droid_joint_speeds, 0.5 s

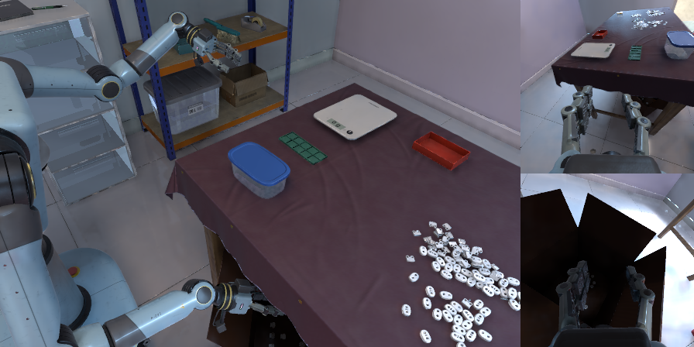R joints 0 24 96 -21 -31 32, 525 -454 459, 80 -33 -50, -18 -93 32, 62. L joints 74 10 56 68 -85 -69, 772 138 846, 36 -85 -38, -93 -33 -15, 50. Torso joints 167. Camera 195 -853 1390, 43 61 -67, 82 -57 0

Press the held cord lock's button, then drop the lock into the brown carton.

[-0.09, 0.02, 0.10, -0.05, -0.08, -0.23, 0.40, 0.00, 0.00, 0.00, 0.00, 0.00, 0.00, 0.52, 0.000]
